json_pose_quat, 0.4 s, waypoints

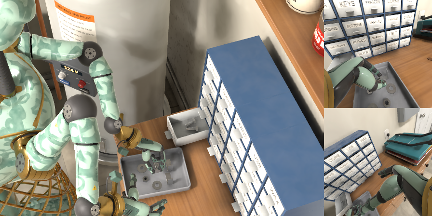R 318 -329 312, 54 66 -52, 54 -75 -39, 81, tips 13 -10 103, 18 89 104, 3 90 105. L 400 -174 63, 0 -59 -81, -100 0 0, 5, tips 13 -27 105, 13 -51 106, 5 -37 56. Camera 142 -820 1552, 20 48 -85, 94 -33 3
{"right": {"position": [0.318, -0.329, 0.312], "rotation": [0.308, -0.853, -0.177, -0.382], "gripper": 0.081, "thumb": [0.013, -0.010, 0.103], "index": [0.018, 0.089, 0.104], "middle": [0.003, 0.090, 0.105]}, "left": {"position": [0.400, -0.174, 0.063], "rotation": [0.220, 0.672, -0.673, 0.217], "gripper": 0.005, "thumb": [0.013, -0.027, 0.105], "index": [0.013, -0.051, 0.106], "middle": [0.005, -0.037, 0.056]}}

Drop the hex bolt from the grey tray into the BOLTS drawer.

{"right": {"position": [0.318, -0.328, 0.312], "rotation": [0.308, -0.853, -0.178, -0.382]}, "left": {"position": [0.502, -0.080, 0.087], "rotation": [0.197, 0.762, -0.577, 0.221], "gripper": 0.000, "thumb": [0.014, -0.033, 0.103], "index": [0.014, -0.045, 0.103]}}
